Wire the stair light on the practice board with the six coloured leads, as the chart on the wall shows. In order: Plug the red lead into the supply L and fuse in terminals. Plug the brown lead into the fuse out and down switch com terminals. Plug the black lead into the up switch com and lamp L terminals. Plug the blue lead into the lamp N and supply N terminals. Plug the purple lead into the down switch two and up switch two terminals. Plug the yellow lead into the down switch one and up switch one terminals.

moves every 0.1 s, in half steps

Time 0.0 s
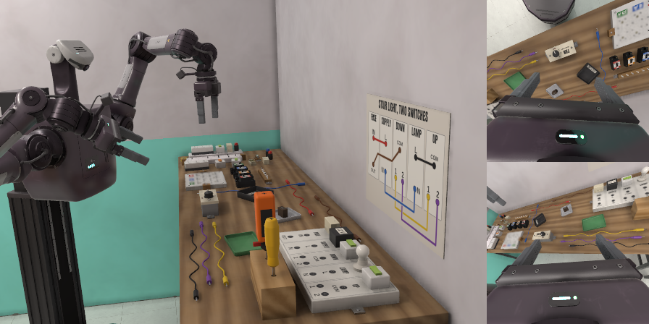C513 R432566567574553541529530409110e331574506 L468561657500600500530500595110e410499706

R498498501 L499500503
R498494501 L498494504
R498482504e500482500 L497484502e503484498
R498466504e500466500 L498468501e504468499
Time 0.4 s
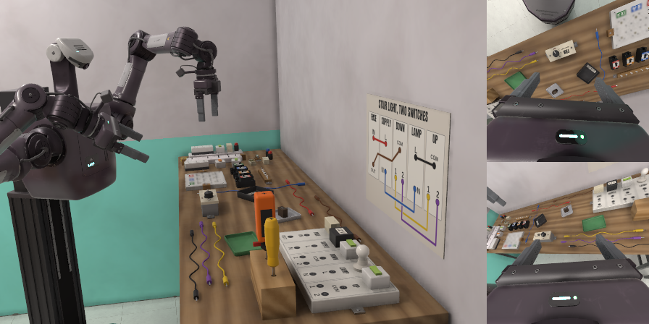C513 R432563567574553541529530409110e331572506 L468559657500600500530500595110e409497705

R497454502e500454500 L499454503e502458496
R497448502e497444499 L498446504e498454489
R499448503e497446499 L498450501e499456491
R499456503e500454500 L498458501e502460496
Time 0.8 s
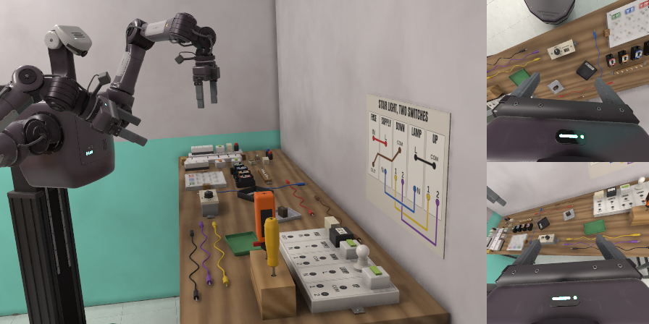C513 R432552567574553541529530409110e330561506 L468548657500600500530500595110e409487704

R498460501e500458500 L499460503e503460498
R498460501e500460500 L498460504e502460499
R498460504e500460500 L497460502e502460499
R498460504e500458500 L497460502e504460499
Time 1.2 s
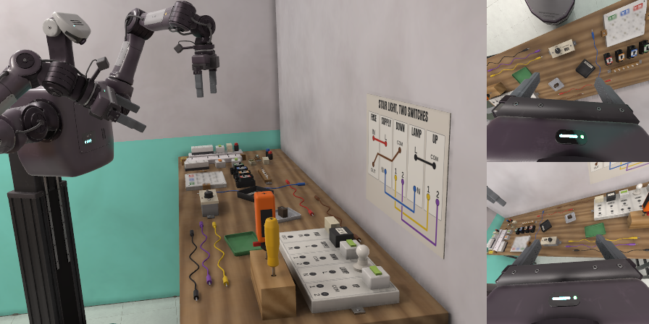C513 R432544567574553541529530409110e330553506 L468539657500600500530500595110e409479704

R497466502e500466500 L499466503e508462504
R498480501e501480502 L499482503e509474506
hold
hold
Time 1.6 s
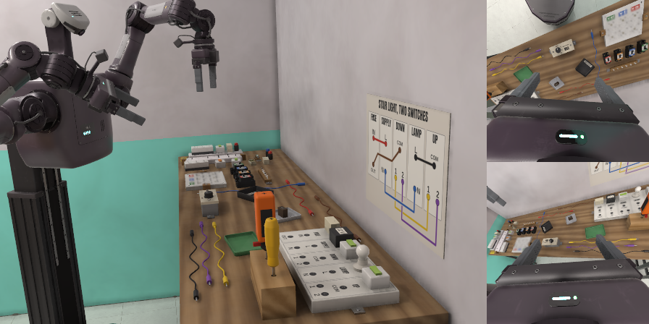C513 R432540566574553541529530409110e331548506 L469536657500600500530500595110e410473706

hold
hold
hold
R506500501504504502500 L499502503500504500500
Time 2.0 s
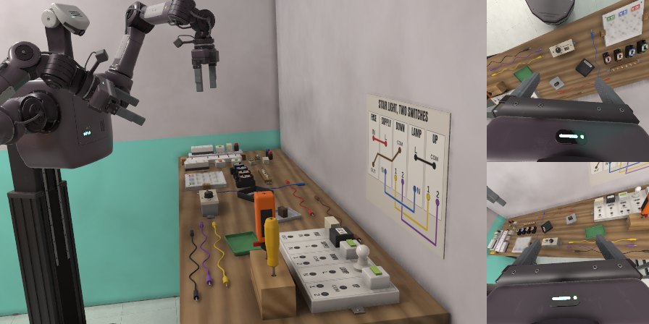C513 R432540566574553541529530409110e331548506 L468536657500600500530500595110e410473706

R519506497510510508500 L506506501500512500500
R546520486523522516500 L516516499500526500500
R574530478535534525500 L525526498499542498500
R591538471544542531500 L531534496496564498500
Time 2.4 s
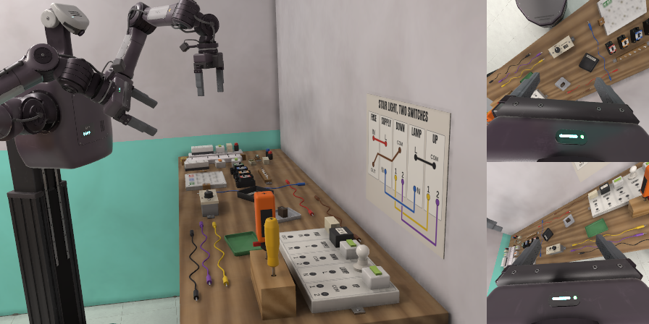C513 R444546562573556538505551414110e330537506 L473540656500600500553500585110e412474705

R599542468548548533500 L536536496493584497500
R602548469550552532500e559386516 L536536496488596493500e533526521
R598552471551552531500 L533536492486598490500e545538535
R597556472551552531500 L535536491485592488500e546542537
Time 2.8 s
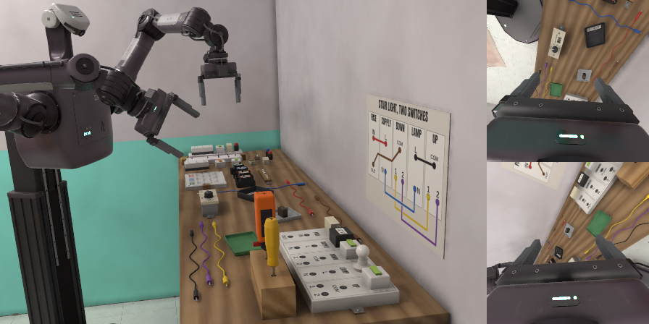C513 R467557555572561533461574446110e341513509 L481549654502600491596500529110e419479710

R594558472550554529500 L535536491487582487500e543542532
R586556474551554526500 L533536492487576484500e540546529
R574548478551556526500 L532534491486576483500e539548527
R548530485548556526500 L532534491487576480500e534544523
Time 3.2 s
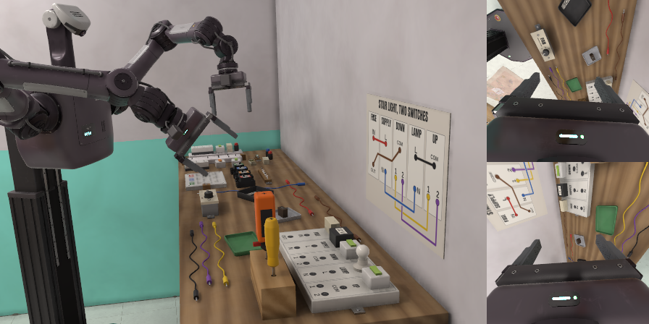C513 R485569549571565527433574498110e361507513 L489557652504598479595489470110e427489717

R522514493547556524500 L533534492488574479500e532542520
R505504497549558523500 L532534491489574476500e533546517
R498500497549558523500 L532534491490574473500e530550516
R494506499548558521500 L535536491489572472500e529550515
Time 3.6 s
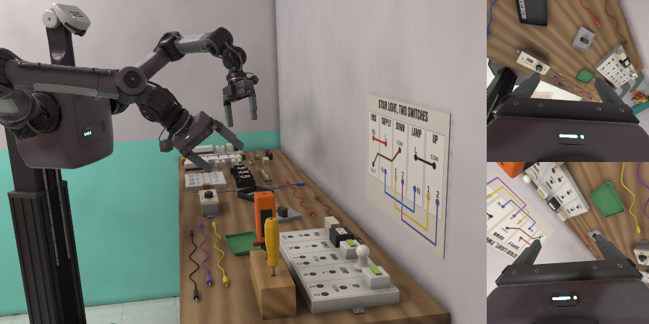C513 R486570548569569521432552552110e366508513 L497565650507594467561470427110e433499722

R489514502548560521500 L535536491490572471460e524544511
R482528505546560520500 L535536491491570468460e522540507
R476534504545560518500 L534534490491570465460
R481526503543556517500 L534534490490570463500
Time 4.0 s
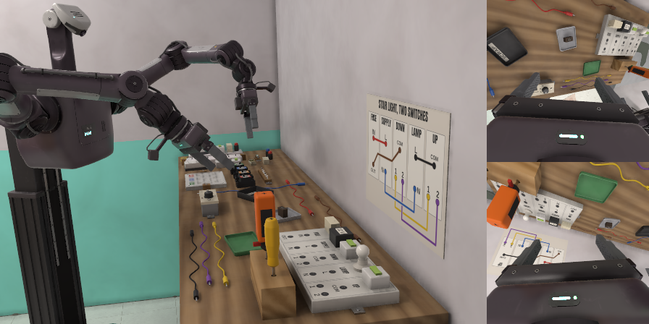C513 R483577549567573515460518590110e366511512 L506573647509590456506456410105e438507725

R488512500538550514500 L534534490491568461500e517534503
R494504502525534510500 L532534491491566458460
R498502501513518506500 L535534491491566458460
R497500499506508501500 L535534491492564455460e517532496
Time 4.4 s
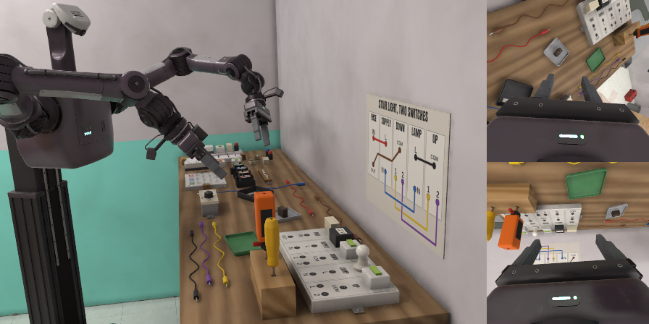C513 R482578549566574512481501598110e368512512 L514581645511583446449458425047e440513725

R497498499 L534534490492562452468
L532534491493562449500e516530492
Re506492506 L532532491495560448500e518532488
L532532494495554453500
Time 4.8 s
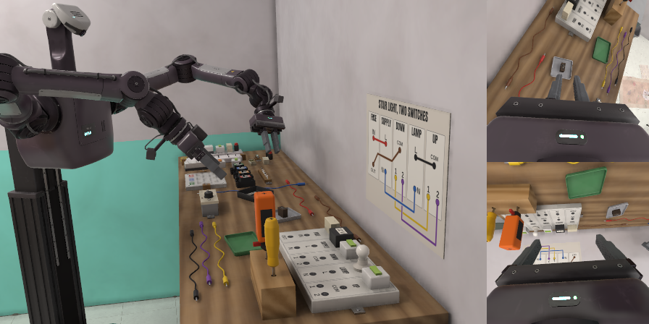C513 R482578549566574512482500598110e368511512 L522589643513576436410482460022e443520725

L527526494496546457500
L517516496496532469500e512522490
L507508496498516482500e508520494
L502502499499506491500
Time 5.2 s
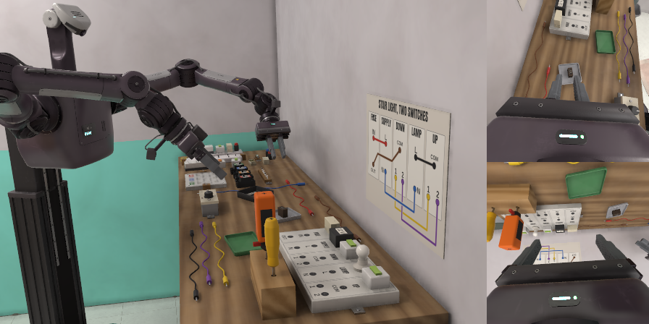C513 R482578549566574512481500598110e368511512 L525593642514572432402500480022e445524723

hold
hold
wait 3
R496498501 L496496501
hold
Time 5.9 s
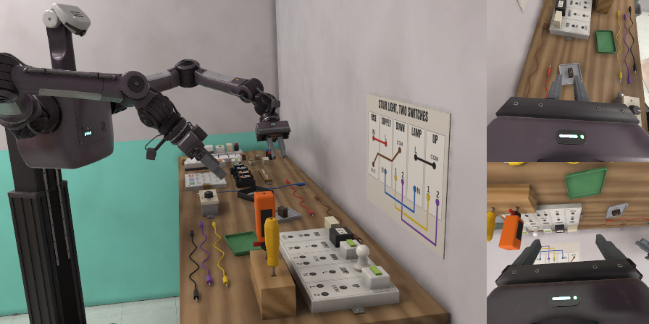C513 R482578549566574512481500598110e368511512 L525593642514572432402500480022e445525724

L496496501
hold
R497498499
B501501499
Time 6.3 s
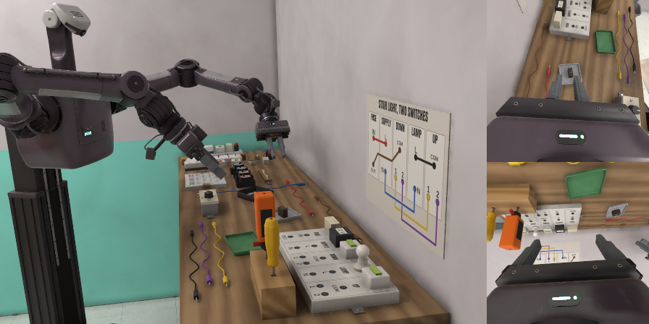C513 R482578549566574512481500598110e367511512 L525593642514572432402500480022e445524724

B506507495
B515519488
B525530481
B531536478
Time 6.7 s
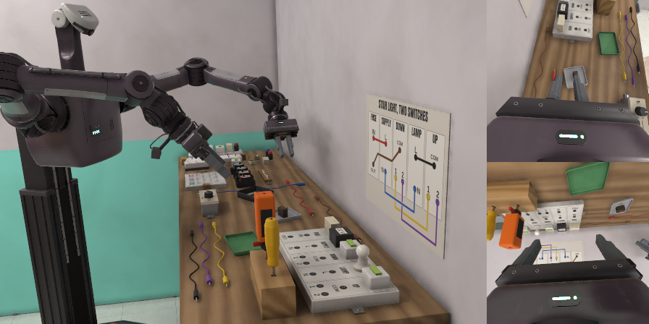C513 R487577549567574509486500599110e371511517 L535592640512572431401501484022e456525725

B530536478
B524529482
B514517489
hold
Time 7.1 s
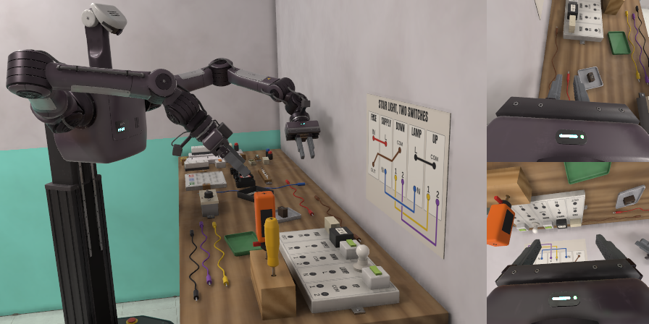C513 R498578552566575506490501600110e378511525 L549593641508572431401500489022e474524729

hold
hold
hold
L508508504
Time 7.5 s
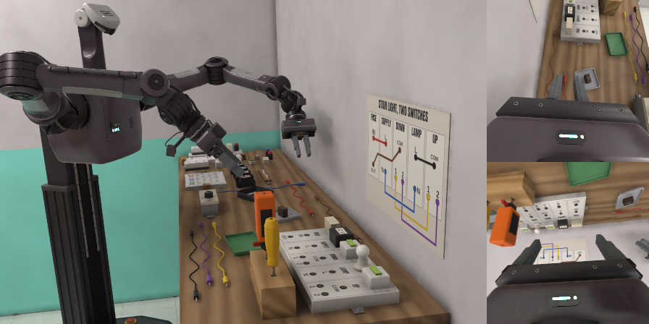C513 R495578550567574506490500600110e378511524 L546592639508572431401501488022e474524728

hold
hold
hold
hold
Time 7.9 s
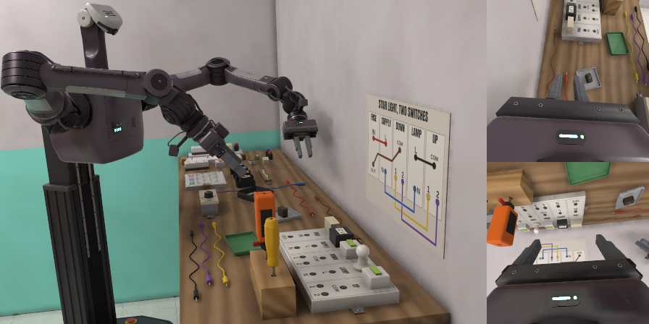C513 R496578551567574506490500600110e378511524 L547593640508572431401500488022e474524729

hold
L500508500
L498520501
L497548499
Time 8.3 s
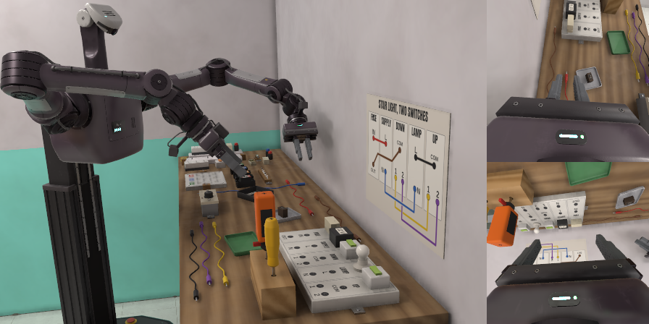C513 R496578551567574506490500600110e378511524 L547595640508572431401500489022e474525728

L497576499
L499598498
L499604498500500500500
L499594498
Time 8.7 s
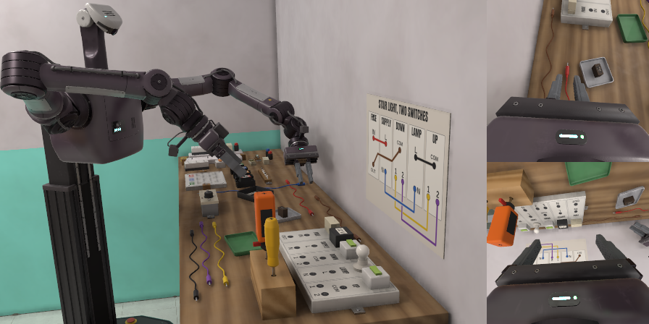C513 R496578551567574506490500600110e378511524 L547618639508572431401500489022e477535725

L497572499
L497542499
L498516501
hold
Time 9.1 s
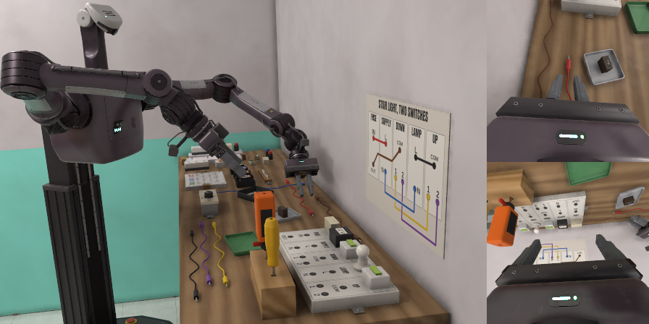C513 R496578551567574506490500600110e378511524 L547626639508572431401500488022e478540722

hold
hold
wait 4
L497502495
L498506489
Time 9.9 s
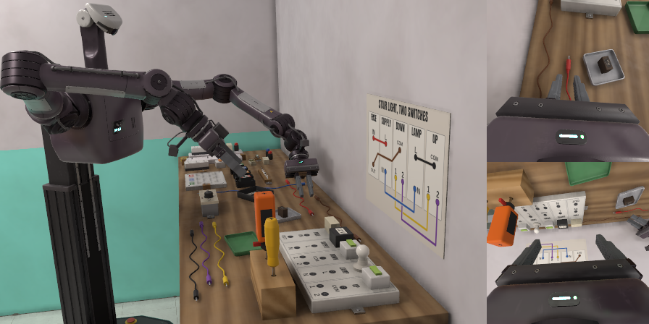C513 R496578551567574506490500600110e378511524 L547626639508572431401500488022e479541722

L500516474
L501524461
L503528457
L502530460
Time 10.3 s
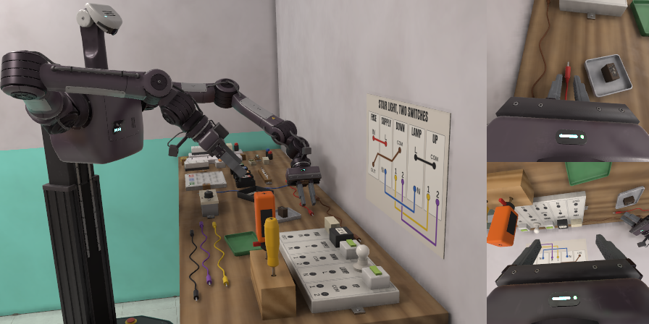C513 R496578551567574506490500600110e378511524 L548631631508572431401500489022e480544715

L501524468500500500500
L500516478
L501510490
L498504497
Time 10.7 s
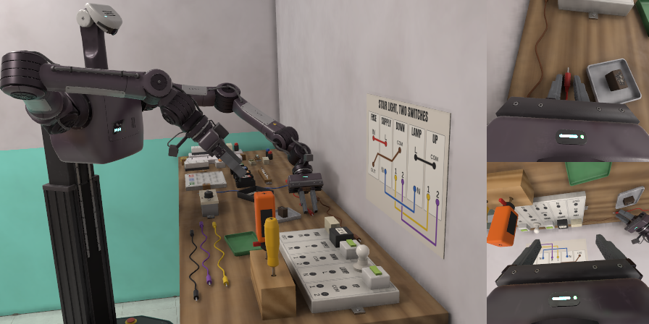C513 R496578551567574506490500600110e378511524 L548636626508572431401500489022e481548709

hold
L497498502500500500478
L498498501
hold
hold
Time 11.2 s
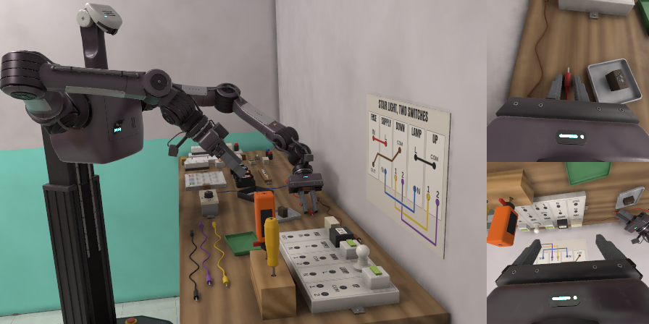C513 R496578551567574506490500600110e378511524 L548636626508572431401500489022e481548709

hold
hold
hold
hold
L497490502
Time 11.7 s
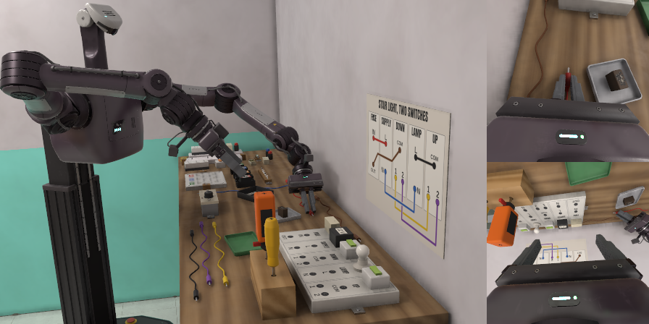C513 R496578551567574506490500600110e378511524 L548636626508572431401500489010e481548709

L497478502
L499460498
L498446494
L500454481
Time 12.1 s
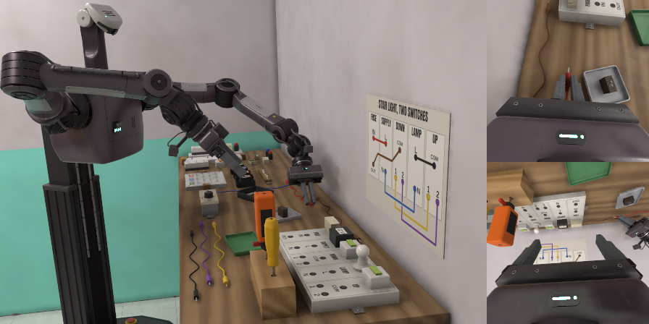C513 R496578551567574506490500600110e378511524 L548627625508572431401500489010e481544711

L501470466
L505484449
L505494442
L504498437
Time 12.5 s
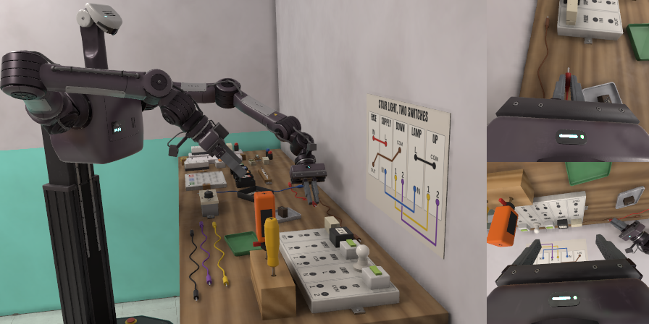C513 R496578551567574506490500600110e378511524 L550625613507572431401499489010e483543703

L505498439
L504498440
L502498441
L504498445
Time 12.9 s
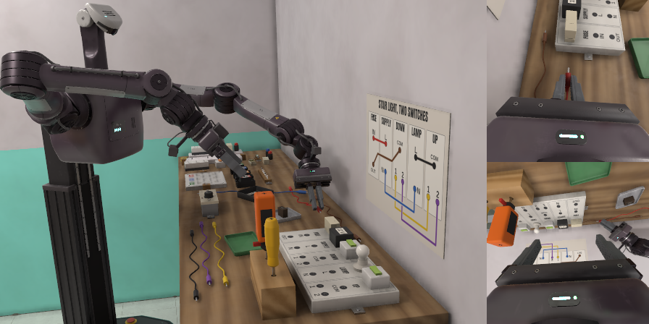C513 R496578551567574506490500600110e378511524 L551625599507572431401500489010e482546690

L502498453
L502498470
L498498487
L496498498
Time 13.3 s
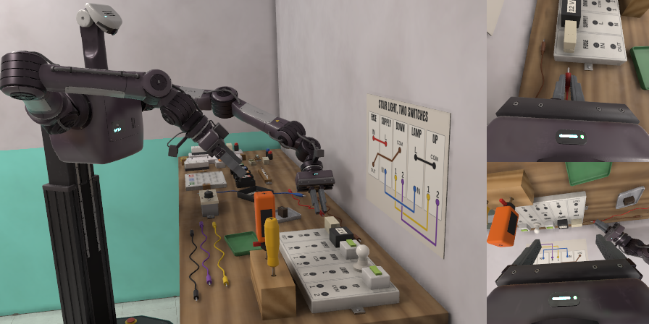C513 R496578551567574506490500600110e378511524 L552625593507572431401500489010e481549681

hold
hold
hold
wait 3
L494498506
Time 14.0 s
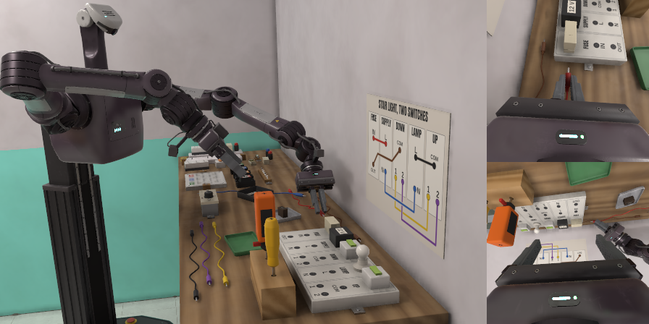C513 R496578551567574506490500600110e378511524 L552625593508572431401500489010e481549680

hold
hold
hold
L498488504
L498474504
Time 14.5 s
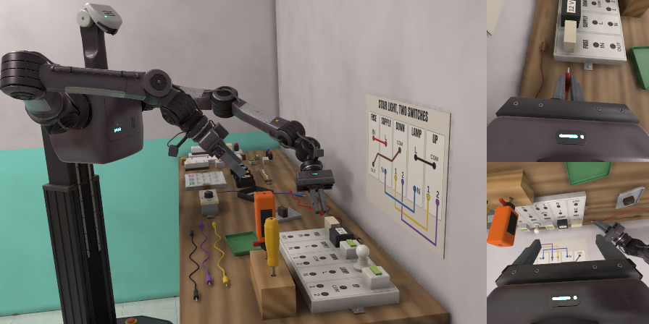C513 R496578551567574506490500600110e378511524 L552624593508572431401500489010e481548681

L496448508
L493422514
L493404540
L490400569
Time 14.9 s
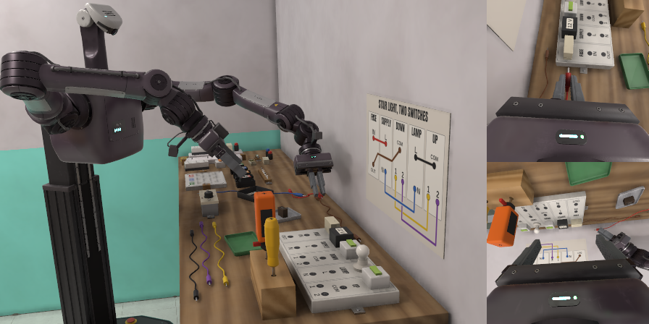C513 R496578551567574506490500600110e378511524 L551609597508572431401500489010e483538690

L486406595
L484418611501502502500
L485426615
L485428615
